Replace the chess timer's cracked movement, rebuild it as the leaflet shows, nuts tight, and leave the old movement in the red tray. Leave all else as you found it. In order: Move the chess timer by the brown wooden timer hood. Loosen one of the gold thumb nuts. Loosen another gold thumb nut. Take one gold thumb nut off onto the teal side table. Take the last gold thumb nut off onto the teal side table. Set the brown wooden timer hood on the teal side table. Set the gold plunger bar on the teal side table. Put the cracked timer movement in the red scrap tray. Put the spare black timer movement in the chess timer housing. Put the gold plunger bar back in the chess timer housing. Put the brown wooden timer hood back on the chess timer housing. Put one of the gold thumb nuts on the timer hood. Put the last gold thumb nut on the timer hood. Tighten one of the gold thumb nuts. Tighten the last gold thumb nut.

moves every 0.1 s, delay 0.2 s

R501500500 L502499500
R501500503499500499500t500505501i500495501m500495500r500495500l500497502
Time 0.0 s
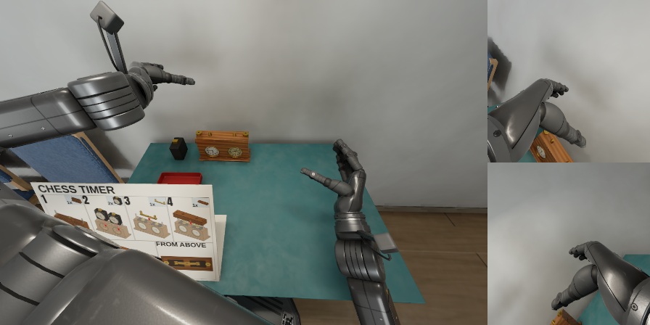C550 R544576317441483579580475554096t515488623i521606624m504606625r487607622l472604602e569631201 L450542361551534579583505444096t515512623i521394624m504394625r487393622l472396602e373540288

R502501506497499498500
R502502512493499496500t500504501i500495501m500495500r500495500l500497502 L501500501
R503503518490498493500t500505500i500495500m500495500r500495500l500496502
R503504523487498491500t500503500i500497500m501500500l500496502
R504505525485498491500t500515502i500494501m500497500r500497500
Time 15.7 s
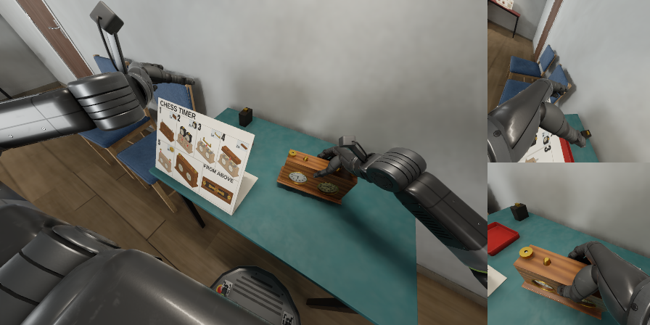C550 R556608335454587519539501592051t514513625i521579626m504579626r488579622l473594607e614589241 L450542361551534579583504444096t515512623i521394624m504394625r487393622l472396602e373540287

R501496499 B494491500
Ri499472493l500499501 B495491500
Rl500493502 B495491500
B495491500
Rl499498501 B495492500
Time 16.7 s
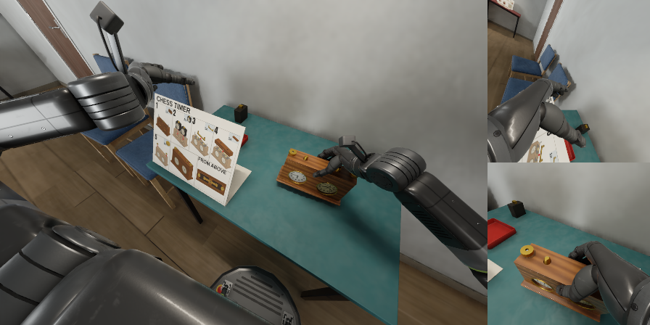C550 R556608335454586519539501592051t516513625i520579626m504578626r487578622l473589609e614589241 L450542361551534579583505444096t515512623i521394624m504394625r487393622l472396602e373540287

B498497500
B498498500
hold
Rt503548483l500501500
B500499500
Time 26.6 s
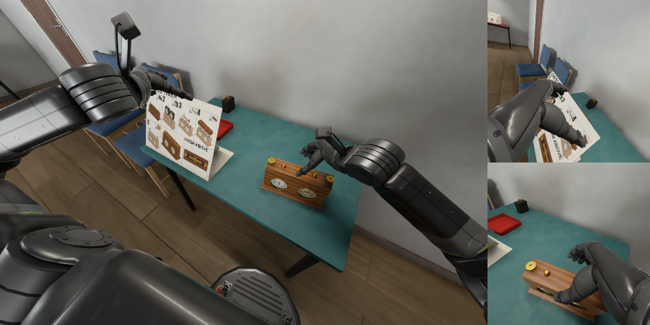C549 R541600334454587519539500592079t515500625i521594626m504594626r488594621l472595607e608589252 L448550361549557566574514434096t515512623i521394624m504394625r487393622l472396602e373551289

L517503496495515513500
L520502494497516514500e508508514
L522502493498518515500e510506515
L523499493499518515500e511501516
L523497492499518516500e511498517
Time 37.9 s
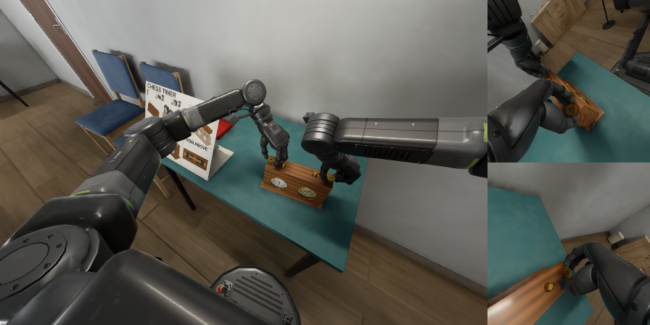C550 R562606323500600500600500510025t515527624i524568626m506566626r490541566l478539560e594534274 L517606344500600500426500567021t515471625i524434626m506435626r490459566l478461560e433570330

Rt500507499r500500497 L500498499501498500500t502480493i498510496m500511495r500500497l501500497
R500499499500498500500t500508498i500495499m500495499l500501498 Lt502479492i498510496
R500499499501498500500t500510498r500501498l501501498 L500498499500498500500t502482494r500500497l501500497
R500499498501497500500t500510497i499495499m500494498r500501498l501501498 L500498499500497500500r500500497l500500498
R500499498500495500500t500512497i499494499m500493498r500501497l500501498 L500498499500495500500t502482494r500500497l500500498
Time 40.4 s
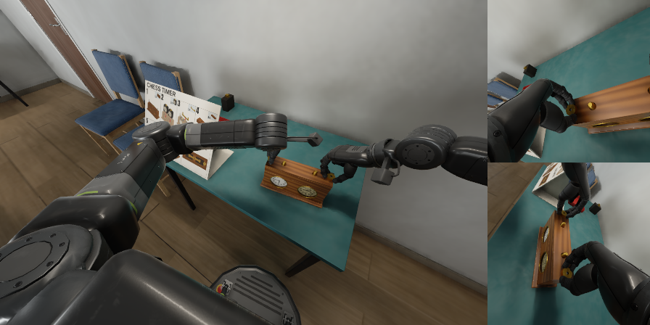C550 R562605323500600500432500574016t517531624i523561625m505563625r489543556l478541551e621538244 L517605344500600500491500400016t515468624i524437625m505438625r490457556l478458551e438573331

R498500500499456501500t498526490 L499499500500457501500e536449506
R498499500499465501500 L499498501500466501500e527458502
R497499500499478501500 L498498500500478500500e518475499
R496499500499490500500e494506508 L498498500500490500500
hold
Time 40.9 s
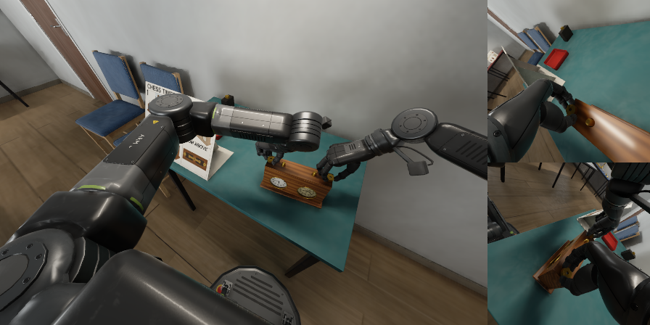C550 R562606323500600500402500518016t517531624i524561625m505563625r489543556l478541551e617553253 L517606344500600500552500415016t514468624i524437625m505438625r490457556l478458551e454555333

hold
hold
R499499500500500500500
hold
Rt498526489
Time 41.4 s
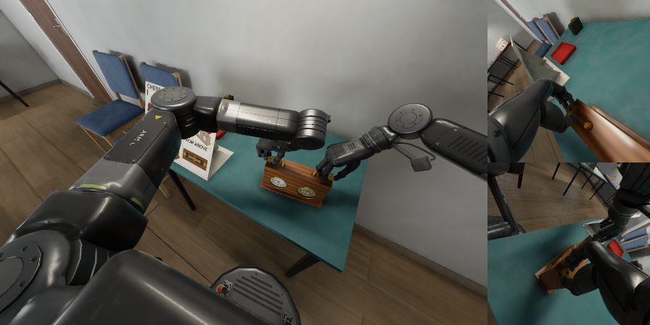C550 R562606323500600500400500505016t517531624i524561625m505563625r489543556l478541551e616554255 L517606344500600500563501423016t514468624i524437625m505438625r490457556l478458551e456552333

hold
hold
R497499499499501500500t499513496i499495499m501493498 L498499499500501500500t502486496i499507498m500506498e499495500
R496500499t501500500i500499500m500499500 L498499499500502500500t500501500i500501500m500501500e499492500
R496500500499502500500t500499500i500501500m500501500 L498499500500503500500i500499500m500499500e499491500
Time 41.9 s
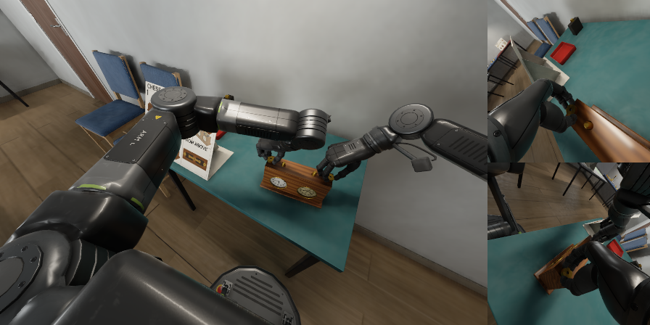C550 R562606323500600501400499505016t516532624i524562625m505564625r489543556l478541551e616555255 L517606344500600500563500422017t514468624i524437625m505438625r490457556l478458551e456552333

R497500500499505500500t500499500i500501500m499502500 L499499500500505500500t500501500i500498500m500498500e499490500
R498499499499513500500t500499500i500503500m500503500 L499499500500512500500t500501500i500498500m500497500e494485500
R498499499499522500500t500499500i500503500m500503500 L499499500500522500500t500501500i500497500m500497500
R498499499500535499500t499496500i500506500m500503500r500498503l501499503 L498498499500535499500t500505500i500496500m500495500r500501504l500501503
R498499499500544499500t499495500m501503500r500499503e514481476 L498499498499544499500t500505500m501496500e463493500
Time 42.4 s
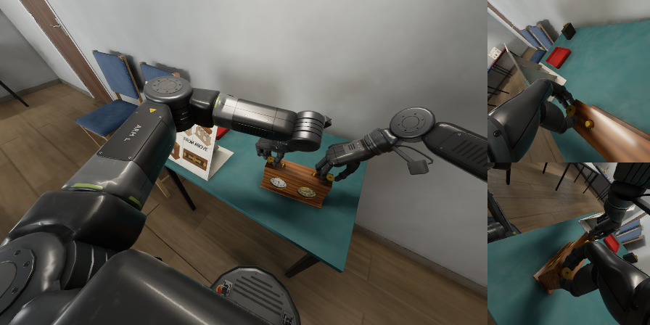C550 R562606323499600500401499514022t516528624i524564625m505566625r489543556l478541551e617554253 L517606344499600500555501417022t514472624i524435625m505435625r490457556l478458551e455547333

R498498498500543500500t499497500r500498506l501498504 L498498499500543500500r500502507l501502506
R498498499500538501500l500499505e505478488 L499499499500538500500t501501500r500500504l500501503
R499499500500536501500r500500504l500500503 L500499500500535499500r500499503l500500503
R499499500500535500500r500500502l500500503e498480499 L499499500500535499500r500500502l500500502e467499495
R499498499500534500500r500500502 L499499499500534499500t500499500
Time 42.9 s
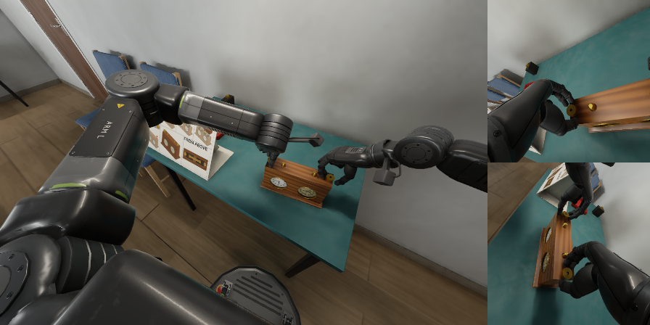C550 R562606323500600500438500578031t515524624i524570625m506570625r490541563l478539557e622545243 L517606344499600500483500402032t515477625i524431625m506430625r490459563l478460557e438543333

R499498499500535500500 L499499499500534499500
R500499499500539500500r500500502l501500501 L499499499500538500500r500501501l501500501
R500499500501542499500e488498522 L499499500500541500500e478499493
R499499500501542499500 L499499500499541499500r500501501
R499498500500539500500 L500498500499538499500r500500501
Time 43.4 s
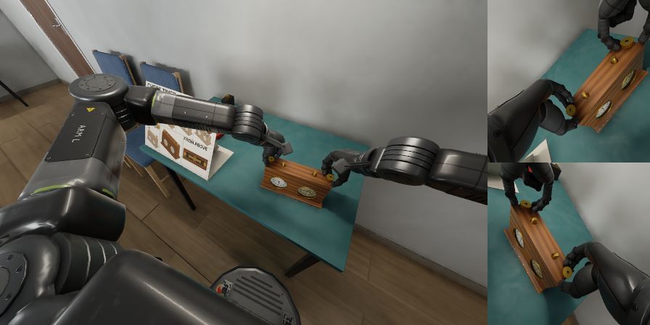C550 R562606323499600500499500600031t515524624i524570625m506570625r490541566l479539559e621540245 L517606344499600500425500433031t515476625i524431625m506430625r490459565l478460559e422544330

R499499500500537500500e480499529 L500498500500536499500
R500499499499537500500 L500499499500536499500
R500500499499537499500 L500499499500537500500e505525503
R500500499499539500500 L501499499500539500500l500501500e512537505
R500499499500544500500e470502530 L500500499500544500500
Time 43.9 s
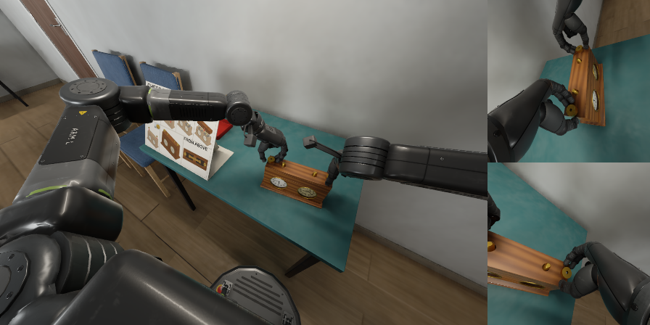C550 R562606323499600501563500577031t515524624i524570625m506570625r490541566l479539559e612540259 L517606344500600500400500495031t515476625i524431625m506430625r490460566l479460559e418545328

R500500498499545500500e467491528 L500500499500546500500
R499499498499538499500e469481522 L501498499500539499500
R500499498499527499500e477483514 L500498498500527499500
R500498498500514500500 L500498498501513500500e513506502
L500499499
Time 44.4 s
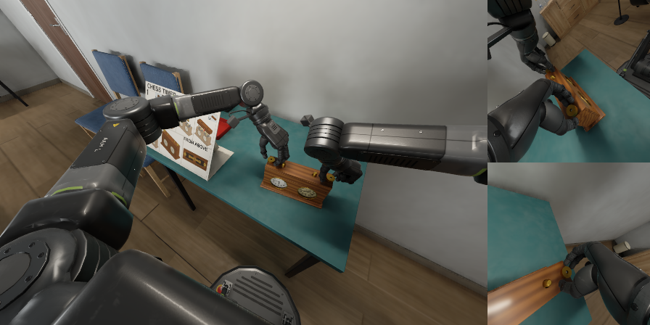C550 R562606323500600501599500517031t515524624i524570625m506570625r490541566l479539559e597537272 L517606344501600499422501562031t515476625i524431625m506430625r490460566l478461559e429557331

L500500499500501501500
hold
hold
hold
R500499500500499500500t500501500m500499500 L500499499501499500500t500498500i500501500m500501500
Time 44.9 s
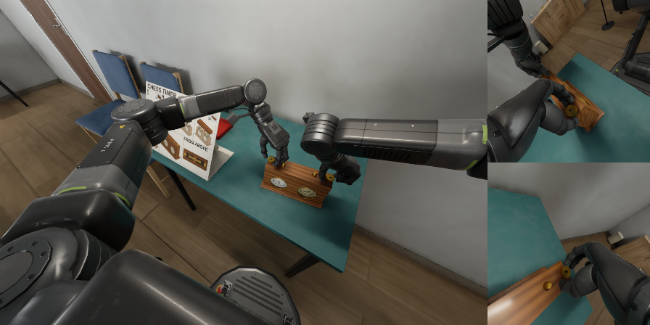C550 R562606323500600500600500509031t515524624i524570625m506570625r490541566l479539559e595535274 L517606344500600499427501568031t515476625i524431625m506430625r490460566l478461559e432559332

R501499501t500506500i500494500m500495500 L500499499501498500500t500494500i500505500m500505500
R501500500500498500500t500505500i500491500 L499499499500498500500m500505500
R500500499500497500500t499504500i500496500m500495500 L500499499500498500500t500495500i500505500m500505500
R500499499500497500500t499504500i500496500m500495500 L500499498500497500500t500495500i499505500
R500499499500495500500i500501500m500499500 L500499498500495500500t500496499i499502500m500502499
R500499499500487500500t500501500i499499500m500499500e505495495 L500499499500487500500t501487496i499505498m500505497r500500497l501499498
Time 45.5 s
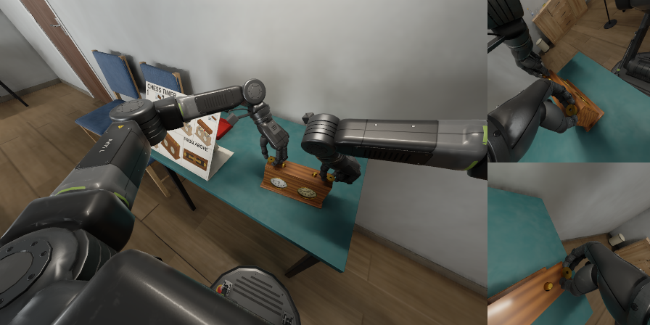C550 R562606324500600500599500512021t515528624i524564625m506565625r490541566l479539559e595535274 L517606344500600500425500566021t515471625i524435625m506435626r490460566l478461559e431559332

R500499499500478500500t501508498i499496499m500495498r500500499l500500499 L500500499500478500500t503479493i499508497m500509496
R500499499500466500500t502516495i499491497m500491496r500500497l500500497 L500499499500466500500t503479492m499510496r500500497l501499497
R500499499501458501500t502521492i499489496m500489495l501500497e525493476 L500499499500458500500t503479493i498510497m499511496r500500497e472487493
R500499499501457501500t501520493r500500497 L500499499500456500500l500500498
R500498499500459500500t501520493i498490497m500489496r500500497l501501498 L500499499500459500500r500500497l500500498
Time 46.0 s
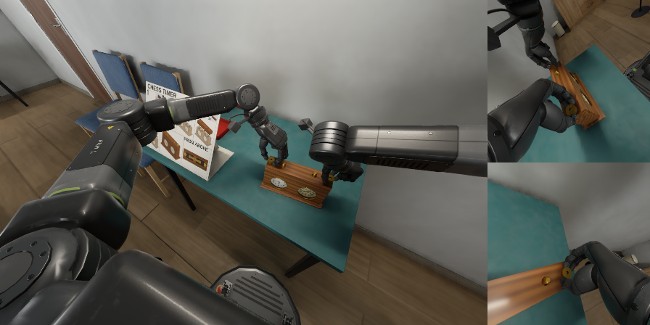C550 R562606324501600500590500543018t515530624i524563625m506564625r490541565l479539558e600533270 L517606344500600500408500539018t515469624i524437625m506436625r490460563l479460557e424558330

R500498500500461500500l500500498e524500472 L500499499500461500500t501480493i498511497l500500498
R500499500500460500500r500500497l500500498 L500499499500460500500r500499497l500499498e496497499
R500499499501460501500l500500498 L500499499500459500500
R500499499500458501500t502521493r500501497l500501498 L500499500500457500500r500499498l500499498
R500499499500456500500e513496476 L500499500500455500500
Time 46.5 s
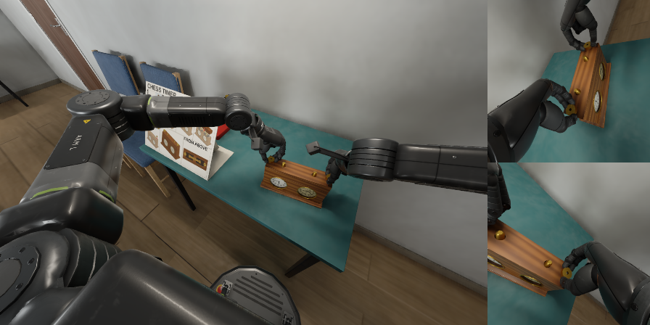C550 R562606324500600500536500593017t515530624i524561625m506563625r490541561l479540555e613531255 L517606344500600500406500466017t515468624i524436625m506436625r490460559l479460554e416551328

R500499499500458500500e505489484 L500499500501458500500r500499498l500499498e526500508
R499499500500465501500t501521493r500501498l500501498 L499499500501464500500
R499499500501469501500 L499499500500468500500
R499499500501470500500e508519495 L499499500500469500500
R499499500500468500500e509538499 L499499501500468500500
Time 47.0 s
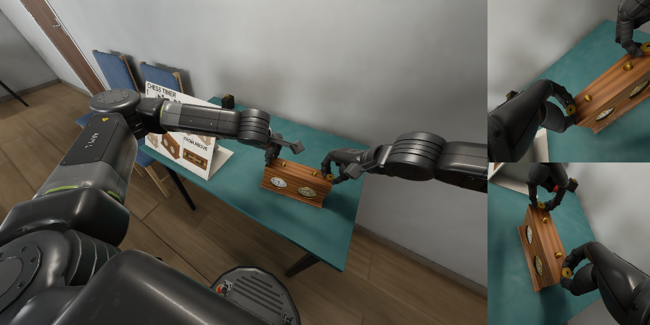C550 R562606324500600499465501594017t516530624i524562625m506563625r490542557l478541552e618530245 L517606344500600500453500412017t515469624i524437625m506436625r490458556l478458551e426552332

R499499500500467500500e507545502 L499499501500467501500
R499499500500464500500e501543508 L499499500499465501500e533500503
R499499499500459500500 L498500499499460500500m500509497r500499500e539488501
R498499499499456500500 L498500499500457500500e539475499
R498499500500461500500 L498499500500462501500e536471496
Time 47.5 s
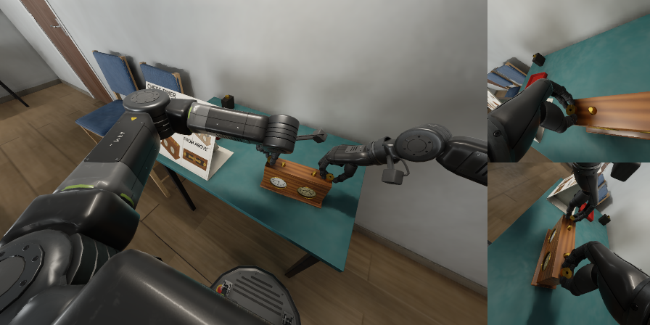C550 R562606324500600500419500558017t516530624i524562625m506562625r490542556l478541551e621546246 L517606344500600500512500401017t515469624i524437625m506437625r490458556l478458551e442553334

R498499499500472500500 L498499500500473501500e524479496
R498499499500485500500 L498499500500485500500
R497499499499494500500t499518494i499492498m500492497r500501499
Rt499516495i499493498m500493497
Rt499515495i499494498
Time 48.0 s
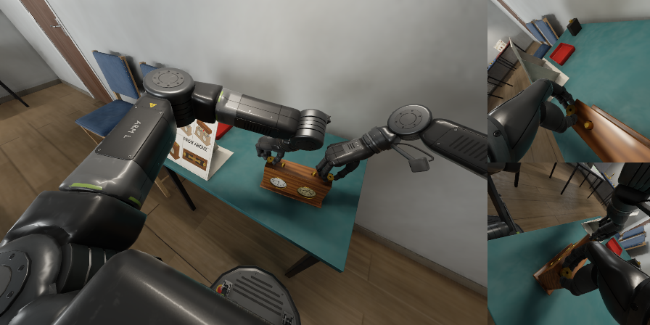C550 R562606324499600500400499506017t516530624i524562625m506562625r490542556l478541551e615552255 L517606344500600500563500422017t515469624i524437625m506437625r490457556l478458551e456543332

Rt499512497i499496499m500495498 Lt500485496i499507498m500506498
R498499499500501499500t500504500i500499500m500498500 Lt500496499i500502499m500502499e501493499
Rt501500500i500501500m500501500 L498500500500502500500t500501500i500499500m500499500
R498499499500502500500t501499500i500502500 L498500499500504500500t500501500i500498500m500498500
R498499499500506500500i500502500m500502500 L498499499500507500500t500501500i500498500m500498500
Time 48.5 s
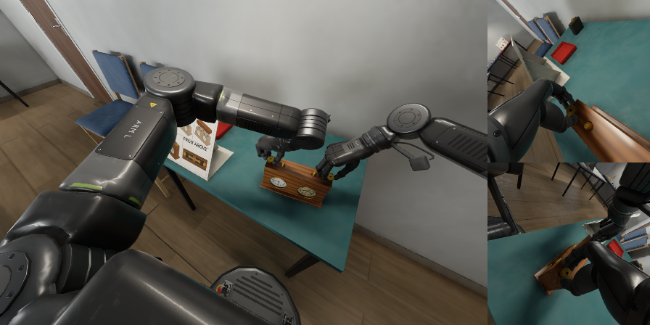C550 R562606324499600500400499505018t515529625i524562625m507563625r490543556l478541551e615552255 L517606344500600500564500423018t515470625i524437625m506437625r490457556l478458551e457542332

R499499499500514500500t500499499i500503500m500503500 L499499499500514500500t500501500i500497500m500497500
R499499499500523500500t500496499i500506500m500506500r500499502l500499501 L499499499500523499500t500504499i500495500m500495500r500501502l500501501e483493501
R499499499500535500500r500498504l500499503 L499499499500535499500t500504499l500502504
R499499499500543499500r500497504l501497504e511480479 L499499499500543500500t500503500r500502506l501503504
R499498499500542500500t500500501r500499505l501499505 L499499499500542500500r500501504l501501505
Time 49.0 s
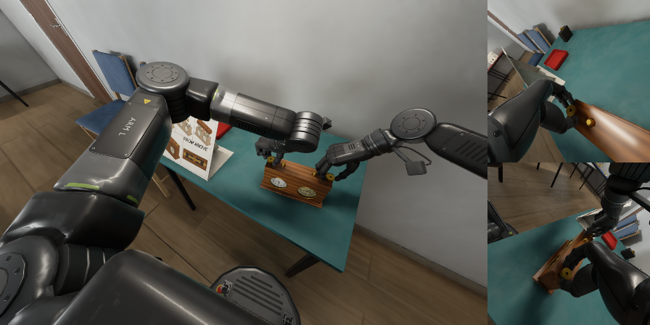C550 R562606323499600500403500525026t515525624i524566625m506567625r490542556l478541551e618552251 L517606344500600500546501411026t515474625i524433625m506433625r490457557l478458551e453540332

R499498499501537501500i499501500e503475489 L498499500500537500500
R499499500500534500500t500501500r500499503l501500503 L499499500500534499500r500500502l500500503
R499499500500534500500r500500502l500500502e499488498 L500499500500534499500e468498496
R499499499500534500500r500500502l500500502e499502502 L499499499500534499500r500500502l500500502
R500499499500535500500r500500502 L499498499500534500500r500500502
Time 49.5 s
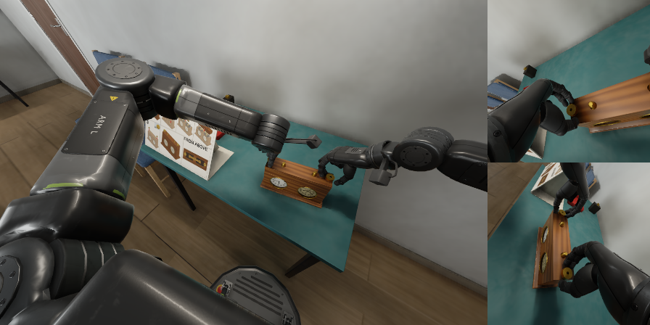C550 R562606324500600500442500581031t515524625i524570625m506570625r490540563l479539557e622540243 L517606344500600500478500403032t515477624i524430625m506430625r490459562l479461557e435538332

R500498500500539500500r500500502l500500501 L499499499499538500500
R499498500501542500500 L499499500499541500500r500500502
R499499500501541500500 L499499500500541499500
R499499500500537499500e482498528 L499498500500537499500
R500499500499535499500 L500498500500534499500
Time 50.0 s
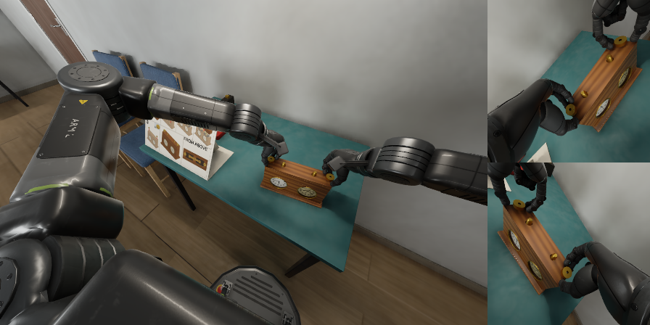C550 R562606324499600500506500600031t515524624i523570625m506570625r490540566l478539559e620541248 L517606344499600500421499438032t515477624i524430625m506430625r490459565l478461559e421538329

R500499499500535500500 L501498500500534499500
R500500498500535500500e479500527 L501500499500534500500e502528504
R500500499499534500500 L500499499500534500500e505538505
R500499499499538500500 L499500499500538500500
R499499499499543500500e469499529 L500499499500544500500
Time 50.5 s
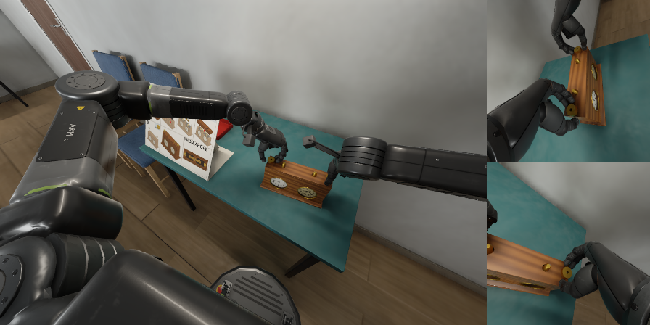C550 R562606324499600501565499576031t515524624i523570625m506570625r490540566l478539559e611541261 L517606344500600500400500497032t515477624i524430625m506430625r490459566l478461559e419544329

R499500498499541499500e469487525 L500499498500542500500
R500499499499534499500e472481519 L501498498500534499500
R501498499500521500500e481485511 L500499499500521500500
R500498499500509500500 L500499499501509500500
hold
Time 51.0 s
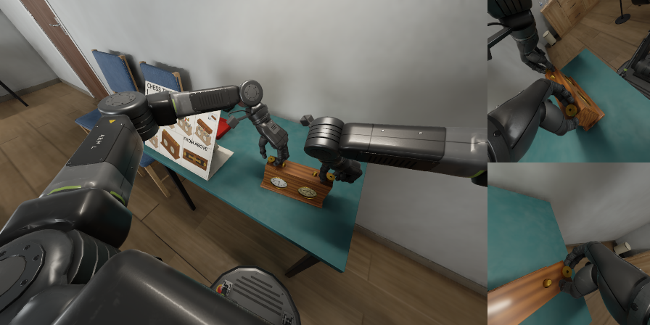C550 R562606323500600500599500517031t515524624i523570625m506570625r490540566l478539559e597537273 L517606343500600499421501562032t515477624i524430625m506430625r490459566l478461559e429554332

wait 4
L500499499
hold
hold
R501499499t500503500i500497500m500496500 Lt500496500i500503500m501503500
R502499499500499500500t500508500i500491500m500495500 L500499499500499500500t500494500i500505500m501505500
R501499499500498500500t500504500i500495500m500495500 L500499499500498500500i500505500m500505500
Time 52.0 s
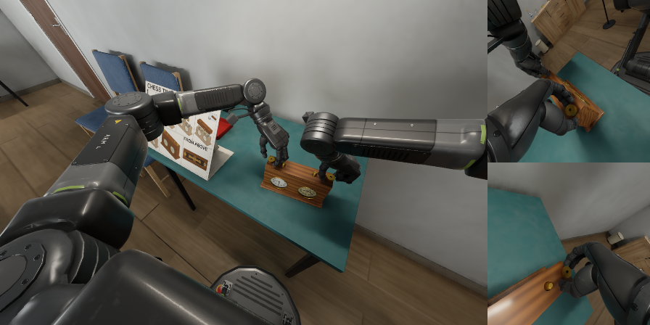C550 R562606324500600500600500509031t515524624i523570625m506570625r490540566l478539559e595535274 L517606344501600500426500568032t515477624i524430625m506430625r490459566l478461559e431554332

R500499499500497500500t500504500i500495500m500495500 L500499499500497500500t500495500i500505500m500505500
R500499499500497500500i500498499m500498499 L500499499500497500500t500496500i500505500m499500500
R500499499500495500500t500510497i499494498m500496498r500501498l501500499 L500499499500495500500t500497499i499502499m500502499
R500499499501487500500t501515495i499492497m499494497r500500497l501500497 L500499500500487500500t501489496i499505498m500506497r500500498l501500499
R500499499501478500500i499492498 L500499500500478500500t501485495i498506498m500508497r500500497l501500497
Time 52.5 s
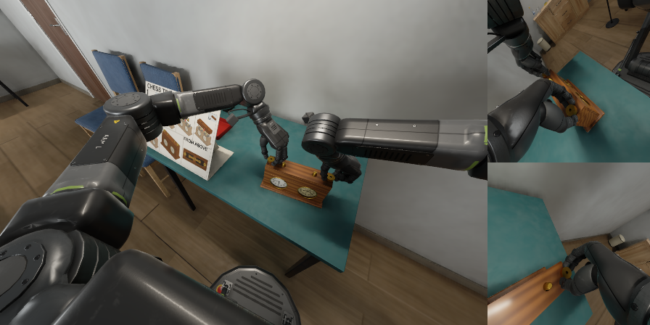C550 R562606324500600500599500513021t516529625i524564626m507564626r490540566l478539559e595535274 L517606344501600500424501565021t515471625i524436626m506435626r490459566l478461559e430555332

R500498499500466500500i499492498m500493498r500500497l501500497e519492482 L500499499500466500500i499507498e488498498
R500498499500457500500r500500497 L500498499500457500500i499508498m499508497r500500497l501500497e475485493
R501499499500457500500r500500497l500500498 L500498499501457500500r500500497
R500499499500461501500t500514496i499491498m500492497r500500497l500500498 L500498499500461500500t502485495i498509497m500508497l500500498e487476495
R500499499500464501500t500515496l500500498e524499472 L500499500500463499500t502483495i498510497m500509497r499500497l500500498
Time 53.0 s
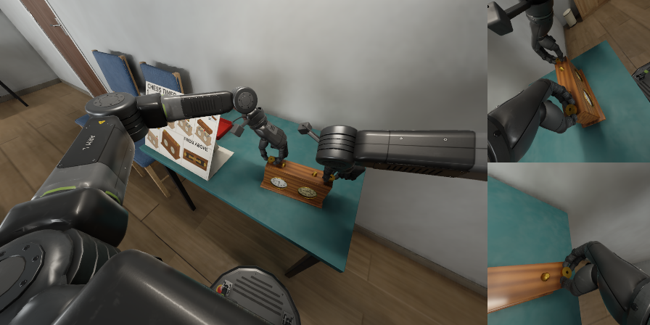C550 R562606324500600500582500557018t516531624i524564625m506564625r490540561l479539555e603533267 L517606344500600500403500523018t515469624i524436625m506436625r491459563l479461556e421552330

R500499499500465500500t501517495i498490497r500501497l500501498 L500499500500464499500t503481494i498510497m500510497l500500498e500480498
R500499499500465500500i498491497 L499499499500465500500r500499497l500499498
R500499499500464500500t502519493i498490496m499491496l500501499 L499499500500464501500l500499498
R500499499500463501500t502520493r499501499l500501499e515500476 L500499500500462500500r500499498
R500499499500461501500e509491480 L500499500500460500500
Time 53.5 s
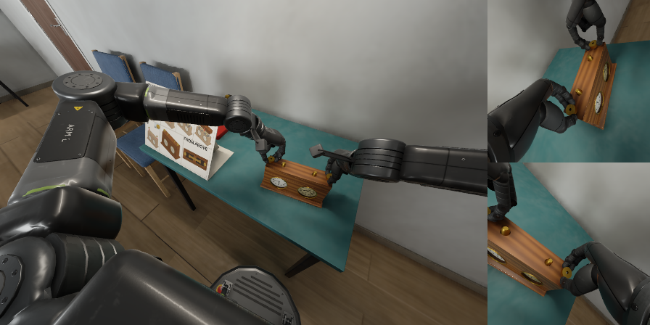C550 R562606324500600500529500596018t515530624i524563625m507564625r491541557l479540552e615533253 L517606344500600500409500458017t515469624i525437625m506436625r490459558l479460553e418541328

R500499499500462501500r499501499l500501499 L499499500500462500500r499499499l500499499
R500499500500467500500t501519494i498489497r500502499 L499499500500466500500e528497506
R499498500501469500500 L499499500500468500500
R499499500501469500500e506521497 L499499500500469501500
R499499500500467500500e509540499 L499499500500468501500
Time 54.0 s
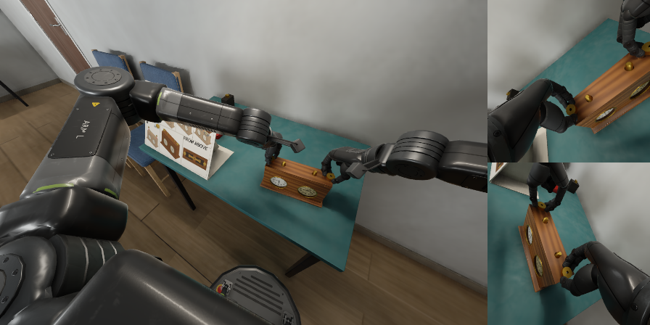C550 R562606324500600499463501593017t516531624i524563625m505563625r490542556l478542551e619530245 L517606344500600500455500411017t516469624i525437625m506437625r490458556l478459551e428541331

R499499500500466500500e506547503 L499499500500466500500
R499499499500463500500e499542510 L499499500500463500500
R499499499500458500500 L499499500500458500500e539501500
R499499500500457500500 L498500500500458501500e539491497
R499499500500463500500 L498499500499464501500t501480493m500508496r500499499e535482494
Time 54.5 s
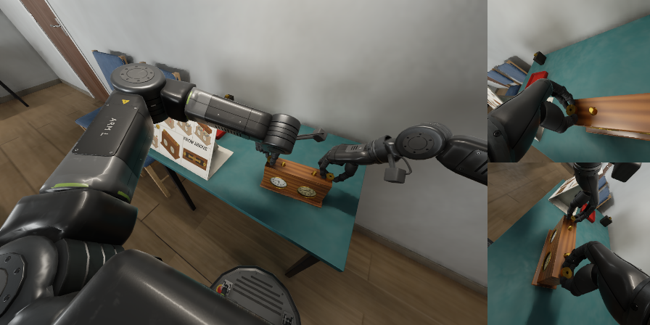C550 R562606324500600500422500562017t515530624i524562625m506563625r490543556l478542551e621548246 L517606344501600500507500400017t516469624i524437625m506437625r490458556l478458551e444541333

R498499499500474500500 L498499500499474500500e524483494
R498499499500487500500 L498499500500487500500
Rt501515495i499492497m501494498
Rt500513496m501495498
hold
